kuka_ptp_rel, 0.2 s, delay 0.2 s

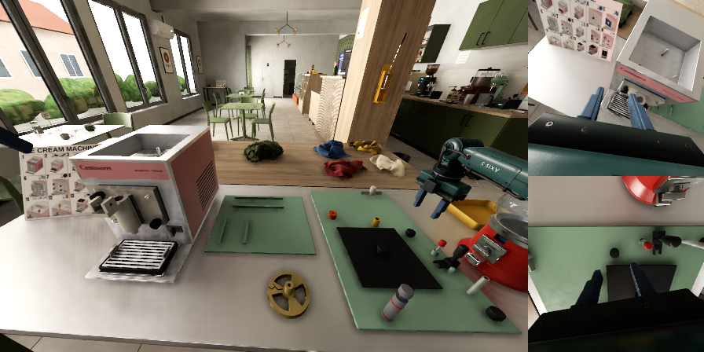R joints 91 70 -93 50 -89 89 70, 448 -636 141, 0 0 -100, -100 0 0, 50. L joints 147 67 -119 100 -85 76 30, 510 381 412, 64 0 -77, 0 -100 0, 43. Torso joints 374. Base. Camera 117 -18 527, 85 -18 -50, -20 -98 0

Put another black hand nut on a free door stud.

R: PTP_REL {A1 -2.93, A2 -0.66, A3 -0.11, A4 -0.94, A5 1.14, A6 -2.76, A7 -0.31}
L: PTP_REL {A1 -0.06, A2 -0.15, A3 -0.01, A4 -0.06, A5 0.01, A6 -0.04, A7 0.05}
